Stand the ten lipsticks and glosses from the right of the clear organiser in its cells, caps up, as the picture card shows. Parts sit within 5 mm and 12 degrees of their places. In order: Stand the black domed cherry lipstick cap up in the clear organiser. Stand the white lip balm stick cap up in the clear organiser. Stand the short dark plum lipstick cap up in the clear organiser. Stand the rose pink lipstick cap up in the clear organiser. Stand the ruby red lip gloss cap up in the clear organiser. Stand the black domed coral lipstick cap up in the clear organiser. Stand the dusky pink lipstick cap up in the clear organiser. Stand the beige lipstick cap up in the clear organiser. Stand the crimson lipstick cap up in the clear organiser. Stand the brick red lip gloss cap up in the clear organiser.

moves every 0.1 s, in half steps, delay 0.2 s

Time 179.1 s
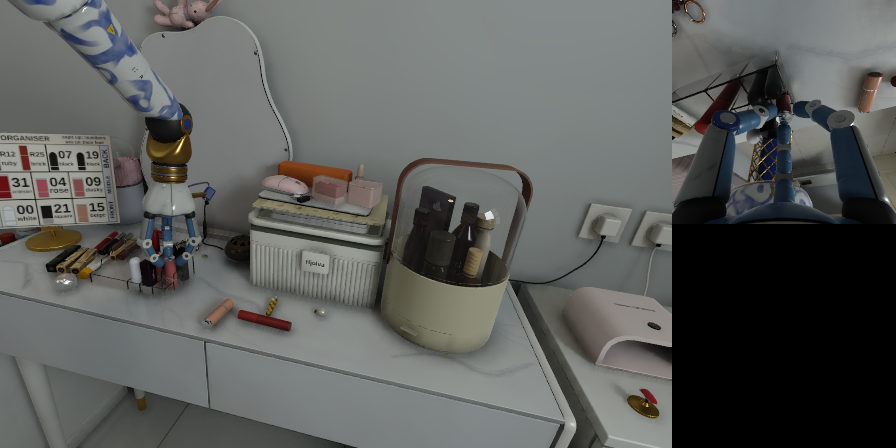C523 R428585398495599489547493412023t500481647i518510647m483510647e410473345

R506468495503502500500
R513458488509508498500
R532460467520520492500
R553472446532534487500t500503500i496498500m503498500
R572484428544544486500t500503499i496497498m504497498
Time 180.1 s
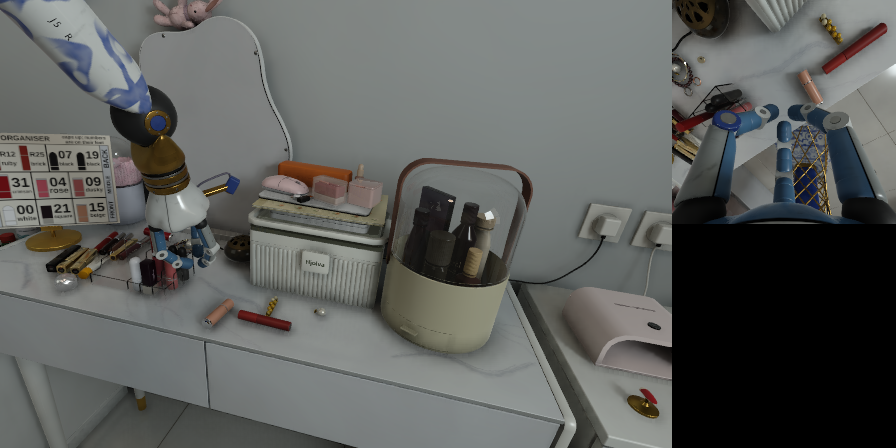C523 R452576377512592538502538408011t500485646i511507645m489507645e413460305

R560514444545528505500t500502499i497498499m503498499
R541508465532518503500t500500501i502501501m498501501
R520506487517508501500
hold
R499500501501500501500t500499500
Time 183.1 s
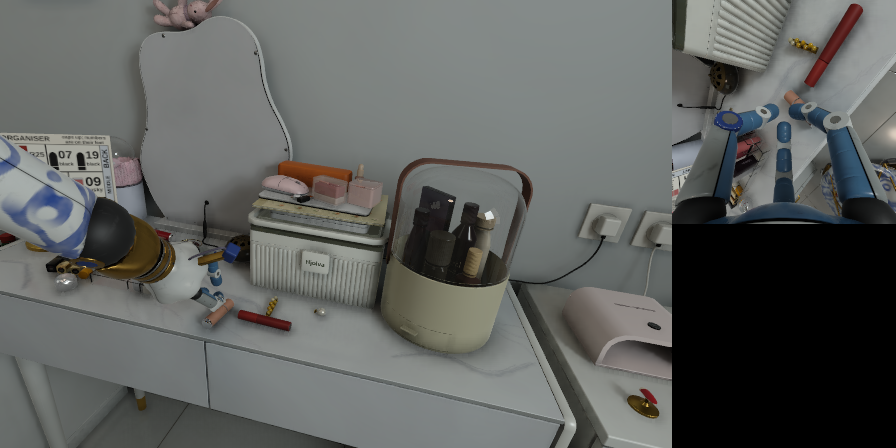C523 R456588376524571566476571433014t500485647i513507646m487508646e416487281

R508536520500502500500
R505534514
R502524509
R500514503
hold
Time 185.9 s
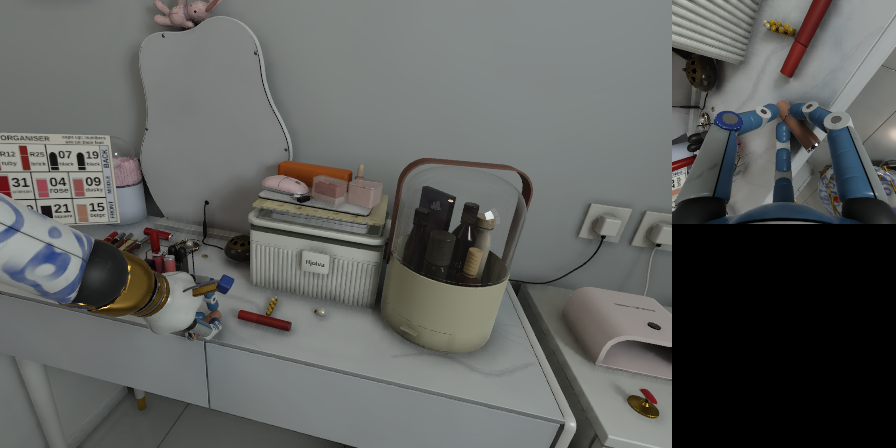C523 R454598371525570566475571434015t500485647i514508647m485507647e418496276

Rt500492500i501509498m500510498
Rt500493500i502510498m499510498
Ri503510499m498510499
Ri502506500
Ri502505500m499505500
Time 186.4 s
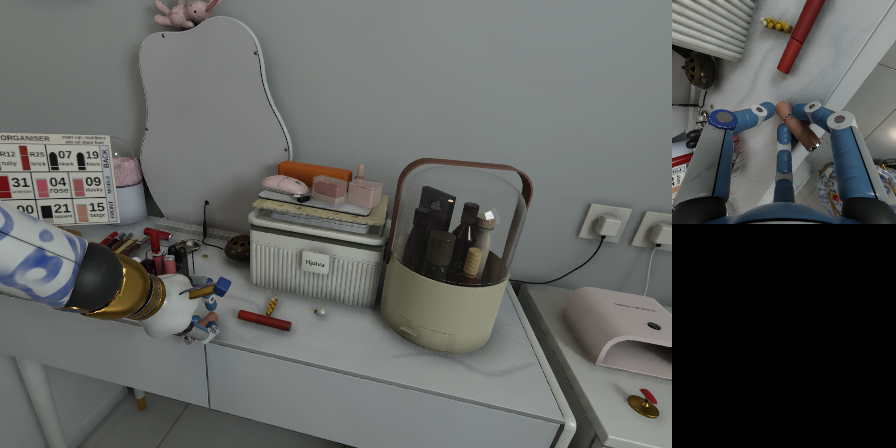C523 R454598370525571566475571434027t500478647i516514646m483514646e418496276

R499500499i502504501m499504500
R499494499m498503501
R500484497
R499472496503498497500i502498501m498497501
R496464493507496493500i502494501m498494501
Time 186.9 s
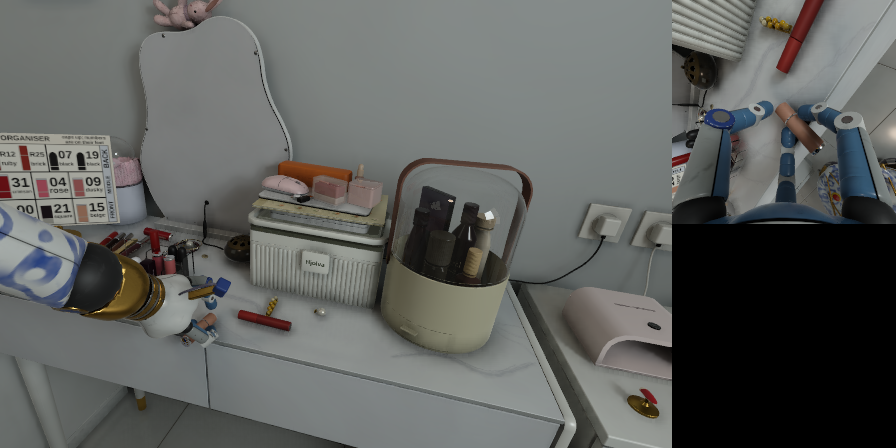C523 R454597370525571566475571434032t500478647i518518646m482518646e417494276

R494466479516490482500i501493500
R489474467525482468500i500495500m500496500
R486490456534480455500
R485508451539480448500
R488528451539484445500
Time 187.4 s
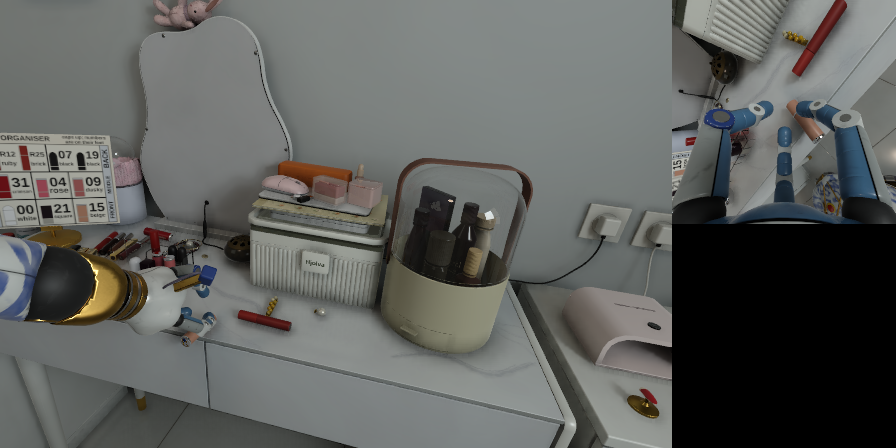C523 R451589363530552580500584446030t500477647i520512646m480512647e405513251

R488546454536488448500e324774469
R489544467527492459500e361700517
R492532480520496471500e418614529
R499518490511498485500e465550518
R500506497e491514505
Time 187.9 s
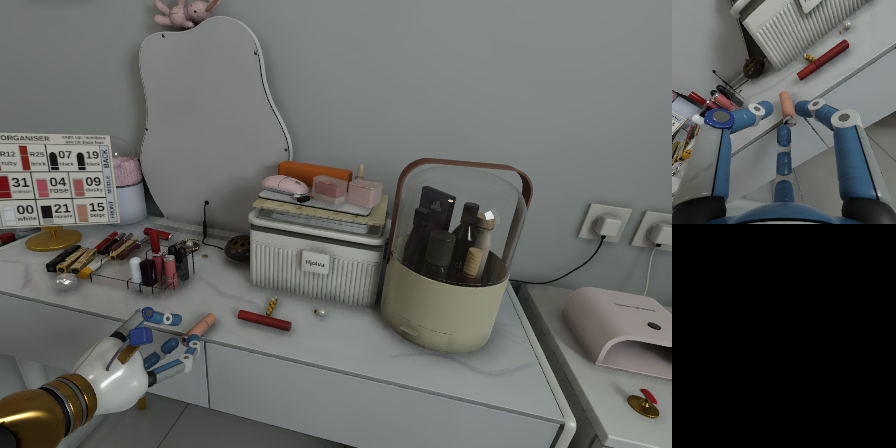C523 R448598353535513593541587472029t500477647i520511646m480511647e368570241

hold
hold
R500502503
R500508506500498500500
R500512511e514500503
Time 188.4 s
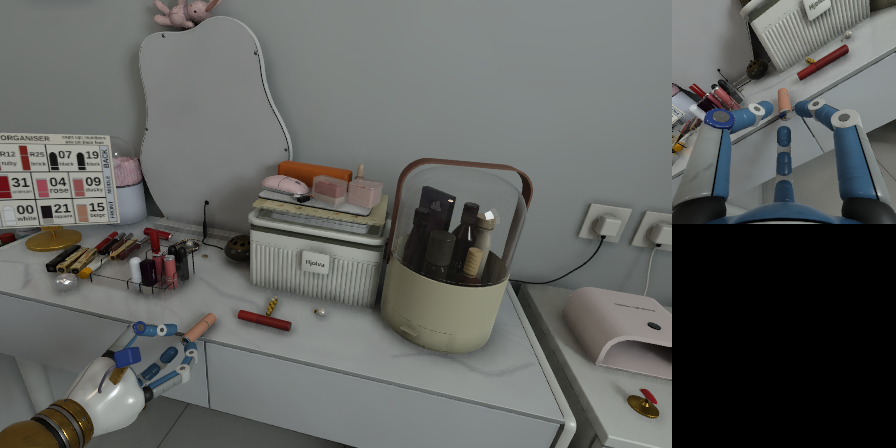C523 R448598352535511593543586474029t500477647i520511646m480511647e367572242

R501512516500498500500e520498504
R503510519e522498507
R506506521e522500507
R506502516e515500505
R502500509t500503500i498499500m502499500e508500503
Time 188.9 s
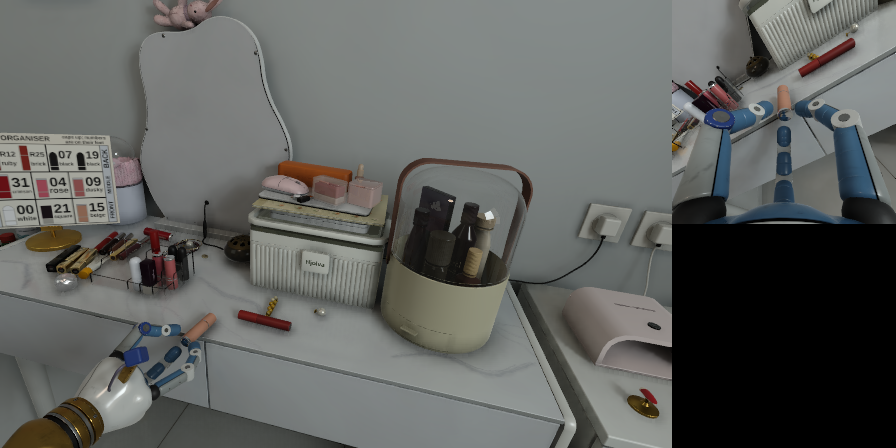C523 R449601357534511594544586475029t500477647i520511646m480511647e372572244

Rt500505500i496498500m504498500e504498502
hold
Rt500505500i496498500m504497500
Rt500505500i496497500m504497500
Rt500505500i496497500m504497500
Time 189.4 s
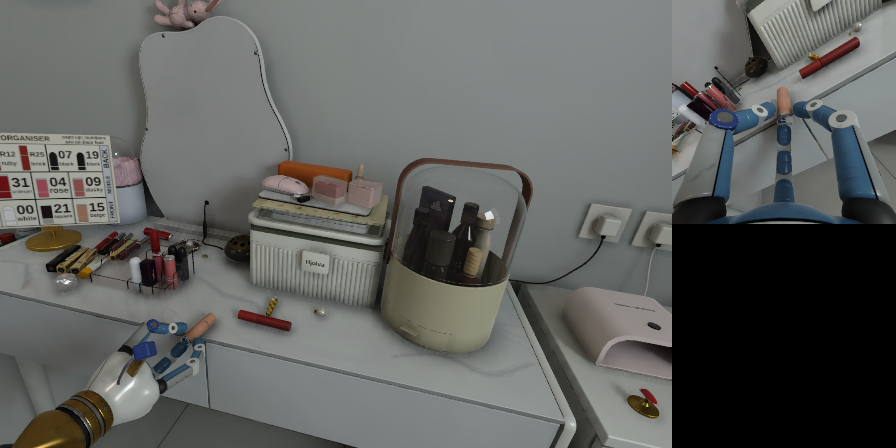C523 R449601358534511594544586474020t500482647i516509647m484509647e373572244

Rt500505500i498499500m502499500
Rt500503499i496498498m504498498
R501498501t500504497i494497496m507496496
R500492500499500501500i494496496
R499486499494500503500m506497497
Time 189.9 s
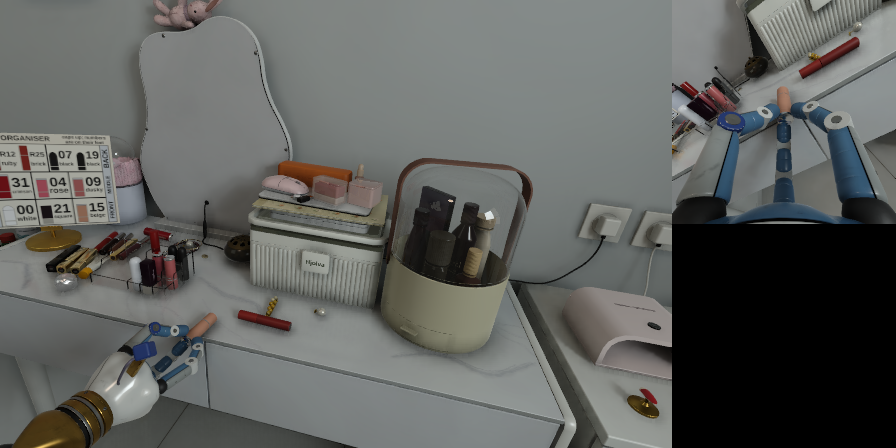C523 R450601358534511594544586474016t500486647i514509647m486508647e374572244

R497474500487500504500
R494464503480500505500
R487458515469498507500
R479454527459498508500
R474456540452496509500
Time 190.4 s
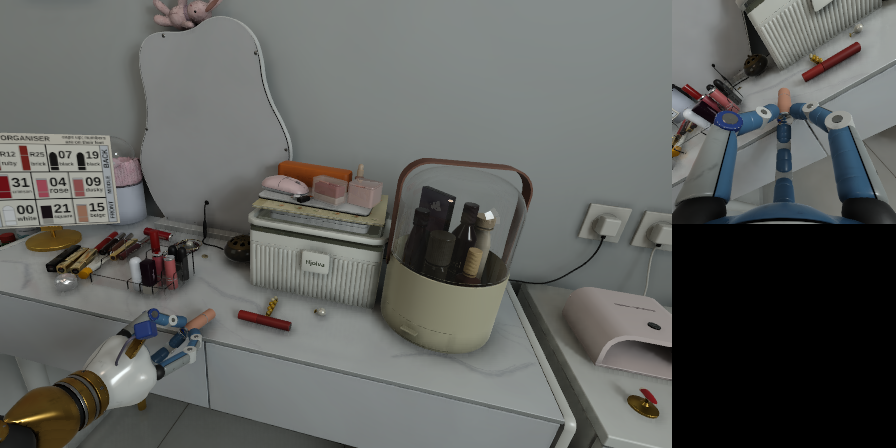C523 R448594359532528590540583460015t500485646i514508646m486508646e386549239

R470458547444496510500
R470460547442494510500
R470462547442494510500i495498498m505497498
R474464546444494510500
R479466539453494511500
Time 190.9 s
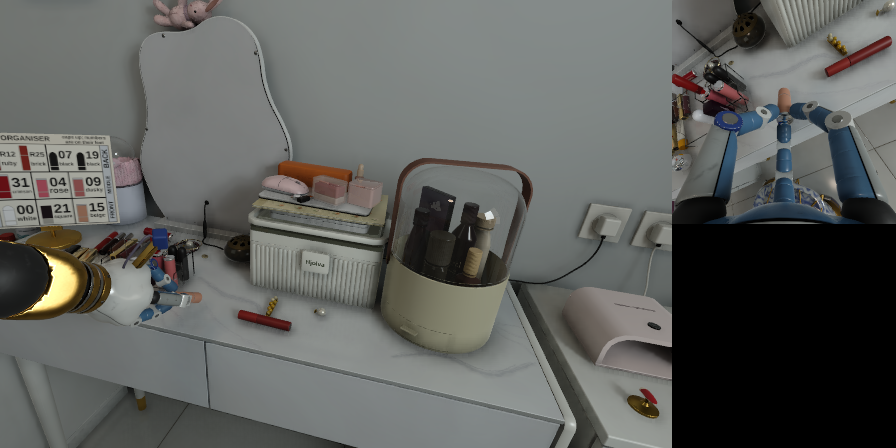C523 R440585370525567570536560429015t500485646i514508646m486508646e409481276

R483466535460494510500
R483468535461494508500
R483468538460494510500e421458638
R481466539459494511500e441482604
R482468533456494511500
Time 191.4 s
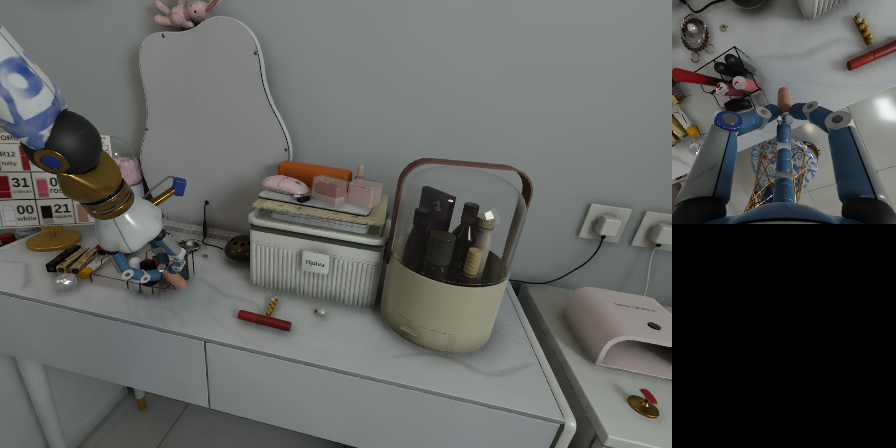C523 R434577381515591538537531412015t500485646i514508646m486508647e389454323

R480468537450492514500
R480470540448492515500
R486476532459494511500
R492486518473496509500
R497494506
